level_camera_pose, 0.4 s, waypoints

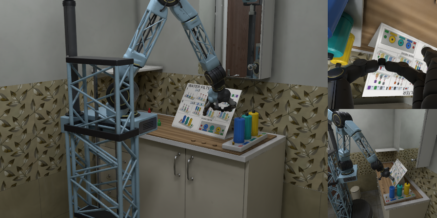R 318 444 2097, 24 77 60, -93 1 36, 11, tips 0 -19 158, 30 94 176, 0 15 159, -30 94 177. Base. Camera 1493, 0 20 98, 100 0 0
R579611774524577560407501536011t500500500i500500500m500500500r500500500 B500500500

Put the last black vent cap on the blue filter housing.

R594609754529577557411500546000t500503498m500495497
